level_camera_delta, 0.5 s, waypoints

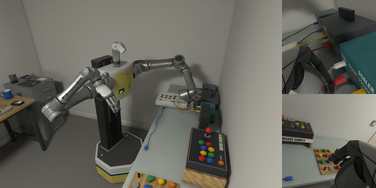R -175 571 933, 25 97 3, 55 -12 -83, 104, tips 9 -10 133, 25 112 135, 7 113 135, -11 113 131. L 474 872 1362, 35 93 -12, -33 1 -94, 0, tips 18 -41 123, 19 -60 124, 7 -48 70, -11 -46 62. Base. Camera 904, -1 47 88, 100 1 0

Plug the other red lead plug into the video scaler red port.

R500500500t500500500 L503498499502501505500t501495498i500504499m500500500r500500500 B500500500
